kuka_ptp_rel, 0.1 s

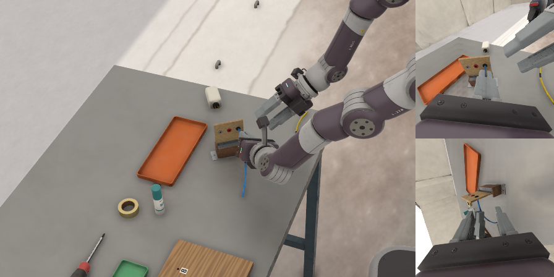R joints -12 21 75 63 159 35 101, 556 -40 922, 73 36 -58, -54 -23 -81, 47. L joints 1 52 67 25 103 54 16, 606 20 904, 50 -78 -37, -86 -38 -34, 3. Torso joints 774. Camera 331 1307 2204, 20 -68 -70, -97 -21 -7

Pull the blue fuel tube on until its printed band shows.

L: PTP_REL {A1 -0.11, A2 0.12, A3 -0.12, A4 -0.07, A5 0.05, A6 -0.07, A7 0.06}
L: GRIP(0.1)
